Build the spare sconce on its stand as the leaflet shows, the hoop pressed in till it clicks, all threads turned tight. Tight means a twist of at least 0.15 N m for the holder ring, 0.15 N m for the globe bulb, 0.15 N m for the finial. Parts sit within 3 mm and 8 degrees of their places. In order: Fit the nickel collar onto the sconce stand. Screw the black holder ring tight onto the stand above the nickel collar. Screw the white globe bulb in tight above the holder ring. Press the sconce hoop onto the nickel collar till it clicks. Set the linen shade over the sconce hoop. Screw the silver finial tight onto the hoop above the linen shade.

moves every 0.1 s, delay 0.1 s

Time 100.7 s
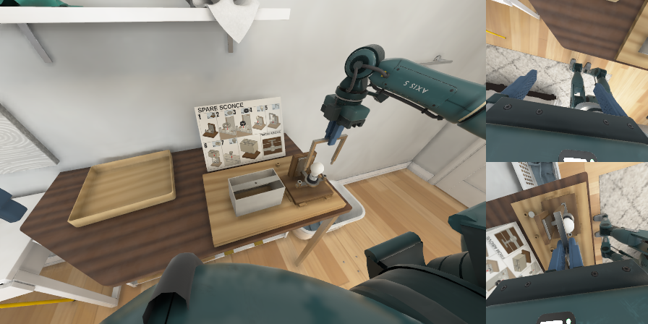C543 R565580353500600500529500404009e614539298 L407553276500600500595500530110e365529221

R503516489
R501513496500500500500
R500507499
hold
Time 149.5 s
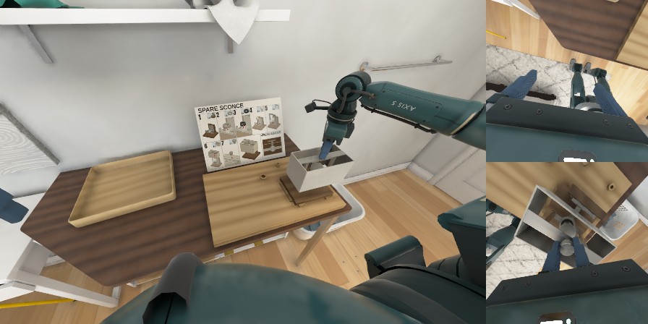C543 R564591356500600500542500591024e613540300 L407553276500600500595500530110e365529220

R501499501500482500500
R500500500500467500500
R500500500500454500500
R500500500500448499500e500497500 Le500501500
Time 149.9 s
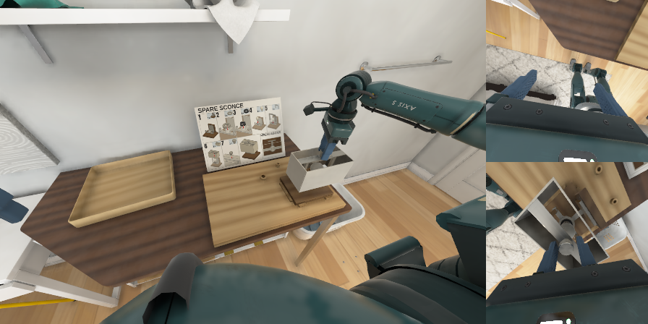C543 R564591356500600500496500600036e613540300 L407553276500600500595500530110e365529220

R500500500500448500500
R500500500500448500500
R500501500500448500500
R500500500501447500500
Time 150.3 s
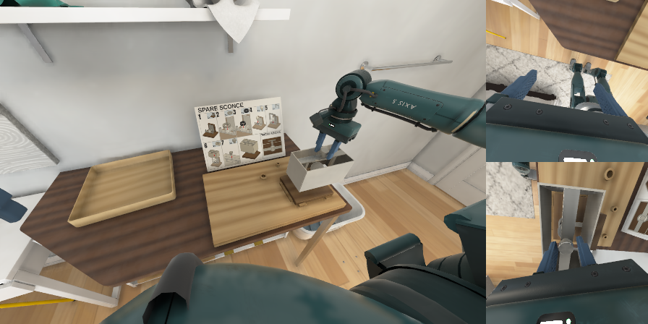C543 R564591356500600500427500568036e613540300 L407553276500600500595500530110e365529220

R500500500501448500500
R500500499500448500500
R500500500500448500500e499498500
R500500500500448500500
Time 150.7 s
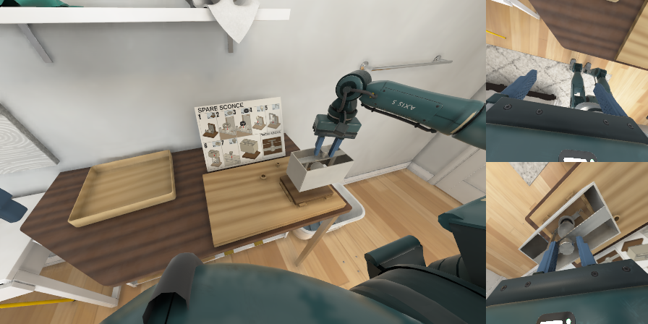C543 R564591356500600500400500497036e613540300 L407553276500600500595500530110e365529220

R500500500500448500500
R500500500500448500500
R500500500500448500500
R500500500500448500500
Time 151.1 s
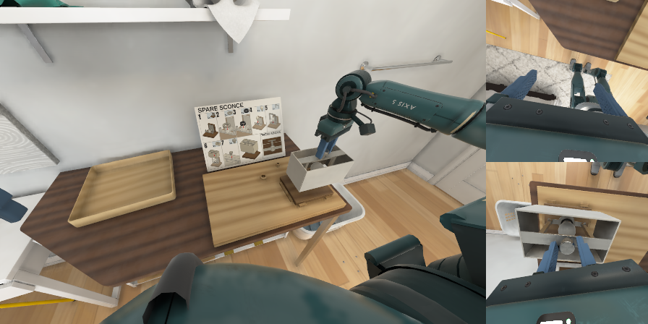C543 R564591356500600500432500427036e613540300 L407553276500600500595500530110e365529220

R500500500500447500500e500498499
R500500500500448500500
R500500500500448500500
R500500500500448500500
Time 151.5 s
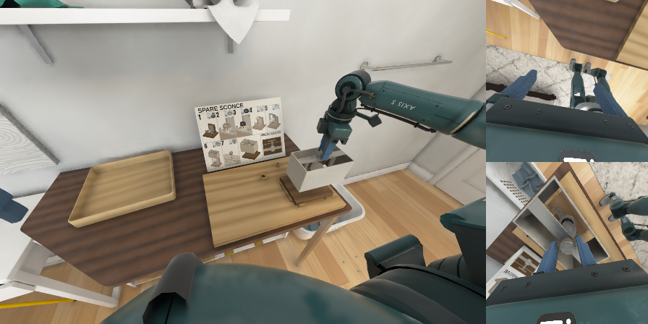C543 R564591356500600500504500400036e613540300 L407553276500600500595500530110e365529220

R500500500500448501500
R500500500500448501500
R500500500500448500500e500498499
R500500500501448500500
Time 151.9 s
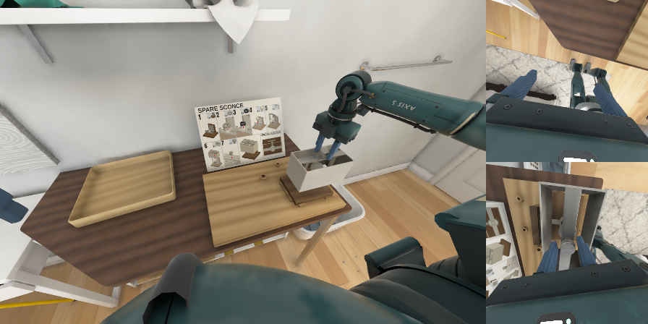C543 R564591356500600500574500432036e613540300 L407553276500600500595500530110e365529220

R500500500500448500500
R500500500500448500500
R500500500500452500500
R500500500500470500500
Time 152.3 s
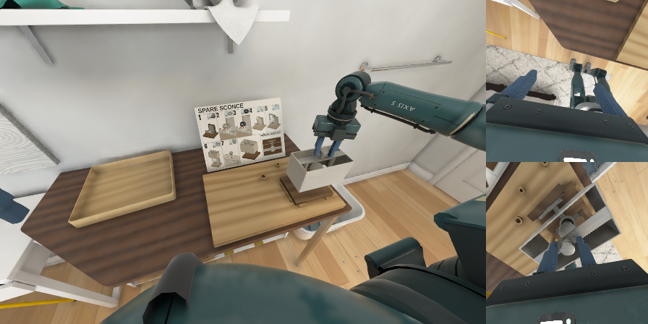C543 R564591356500600500600500502036e613541300 L407554276500600500595500530110e365529220

R500500500500489500500
hold
hold
R500500500500500500478
hold
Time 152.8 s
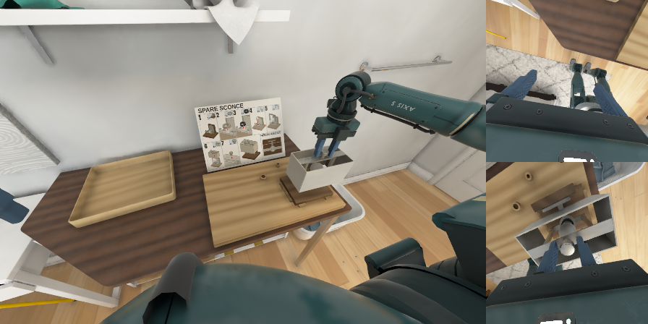C543 R564591356500600500599500512036e613541300 L407554276500600500595500530110e365529220

hold
hold
hold
hold
R500500500500512500500
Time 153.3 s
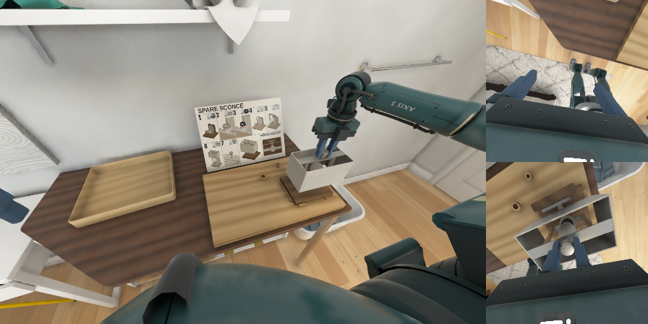C543 R564591356500600500599500512024e613541300 L407554276500600500595500530110e365529220

R500500500500534500500
R500500500500549500500e500497500 Le500501500
R500500500500553500500
R499500500500554500500
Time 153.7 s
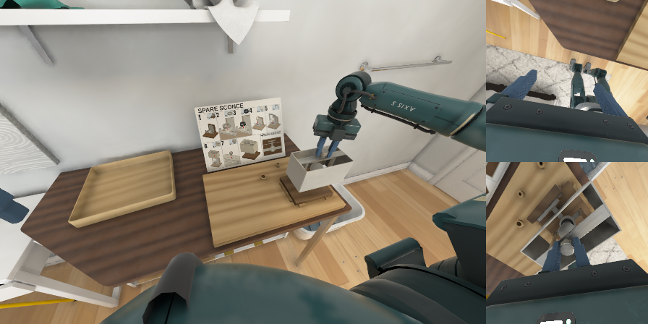C543 R564591356500600500591500460024e613540299 L407553276500600500595500530110e365529220

R499500500500554500500
R499500500500553500500
R499500500499553500500
R499500501499554500500
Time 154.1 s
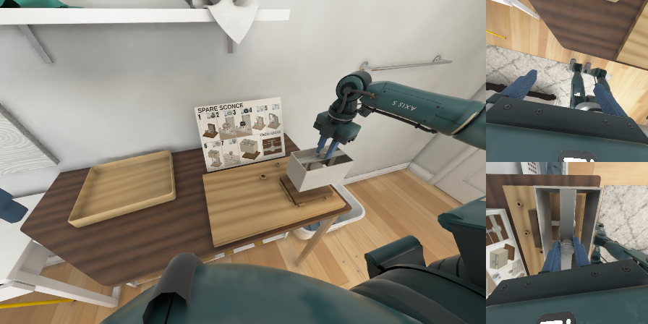C543 R564591356500600501534500406024e613540299 L407553276500600500595500530110e365529220

R499500501499554500500e499497501 Le500500499
R499500501500554500500
R499500501500554500500
R499500501500554500500
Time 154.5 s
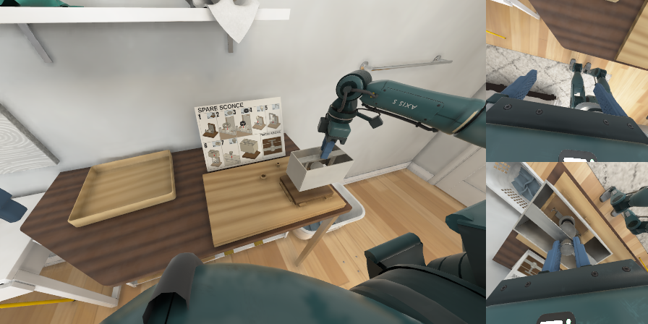C543 R564590356500600500455500411024e613539300 L407553276500600500595500530110e365528220

R499500501500554500500
R499500501500553501500
R499500501500553501500
R499500502500554501500e500498499
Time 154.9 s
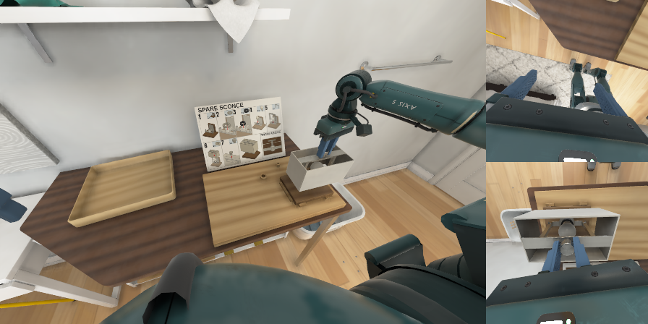C543 R564590356500600500404500471024e613540300 L407553276500600500595500530110e365528220

R500500502500554501500
R500500502500554500500
R500500502500554500500
R500500502500554500500
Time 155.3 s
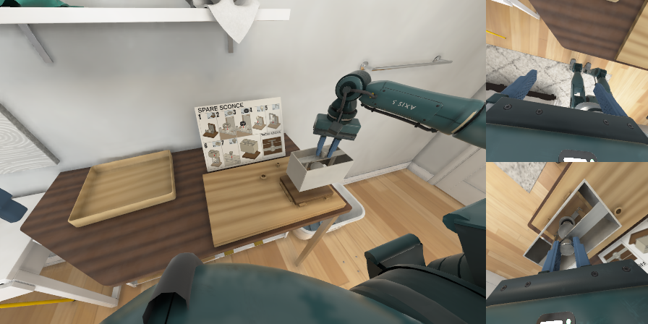C543 R564591356500600500413501550024e613540300 L407553276500600500595500530110e365528220

R500499502501554500500
R501499502501554500500e500497499
R501499502500554500500 Le500502502
R501499501500542500500
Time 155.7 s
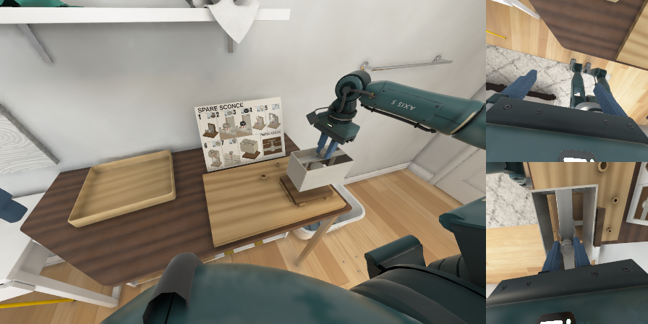C543 R564591356500600500475500597024e613540300 L407553276500600500595500530110e365529220

R500499501500522500500
hold
hold
R499499501501509500500
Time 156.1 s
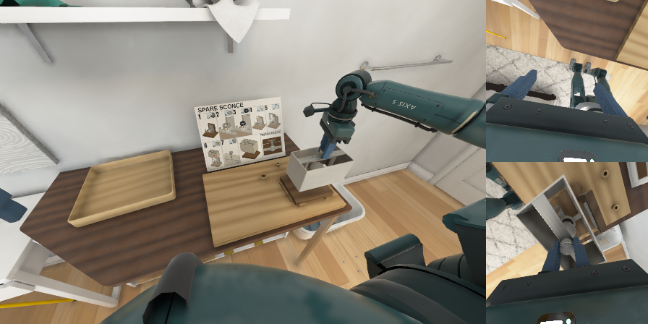C543 R564591356500600500504500600024e613540300 L407553276500600500595500530110e365529221

R499499501501516500500
R499499501500512500500
hold
hold
